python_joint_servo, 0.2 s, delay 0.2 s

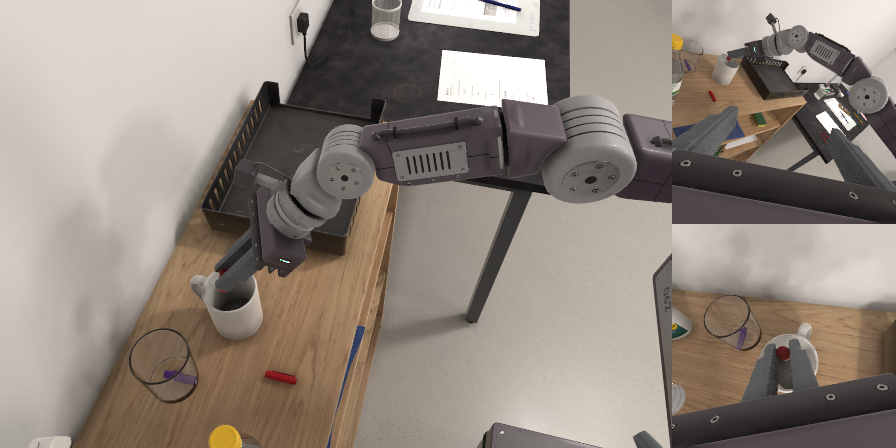R joints -11 69 35 14 36 159, 739 -19 132, 60 26 -76, 39 -92 0, 16. L joints 60 4 129 57 92 66, 328 210 332, 52 -77 -37, -67 -63 38, 110. Torso joints 726. Camera 486 336 790, 15 -58 -80, -97 -24 -1
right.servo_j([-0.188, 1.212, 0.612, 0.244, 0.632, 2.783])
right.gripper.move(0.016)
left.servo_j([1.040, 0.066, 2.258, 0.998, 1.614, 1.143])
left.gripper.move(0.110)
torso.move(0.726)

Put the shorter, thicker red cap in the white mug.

right.servo_j([-0.194, 1.375, 0.430, 0.220, 0.649, 2.803])
right.gripper.move(0.009)
